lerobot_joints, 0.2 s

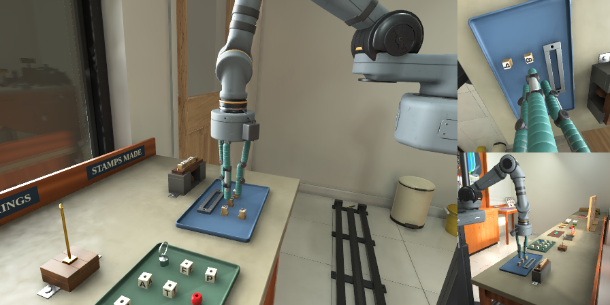R joints -17 -15 49 122 -4 12 -104, 476 205 51, -1 -1 -100, 73 68 -1, 26. Torso joints 879. Base. Camera 166 732 342, 49 -82 -30, -85 -53 4
{"j1.pos": -16.6, "j2.pos": -14.6, "j3.pos": 48.6, "j4.pos": 121.6, "j5.pos": -4.0, "j6.pos": 12.0, "j7.pos": -103.9, "grip.pos": 20, "t1.pos": 878.8, "forward.pos": 0.0, "left.pos": 0.0, "turn_left.pos": 0.0}

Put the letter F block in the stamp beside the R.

{"j1.pos": -16.6, "j2.pos": -14.6, "j3.pos": 49.6, "j4.pos": 121.2, "j5.pos": -3.8, "j6.pos": 11.3, "j7.pos": -103.3, "grip.pos": 20, "t1.pos": 878.7, "forward.pos": 0.0, "left.pos": -0.2, "turn_left.pos": 0.0}
